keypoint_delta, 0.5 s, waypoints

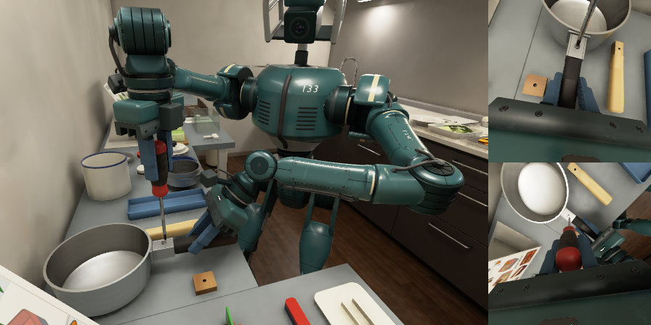R -139 197 411, 0 100 1, 36 -1 93, 29. L -91 372 434, -64 74 -22, -33 -1 94, 27. Base. Camera 1280, 1 40 92, 100 -3 0

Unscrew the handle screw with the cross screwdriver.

R495499500497501543504501453 L500500500509500474491500526 B500500500
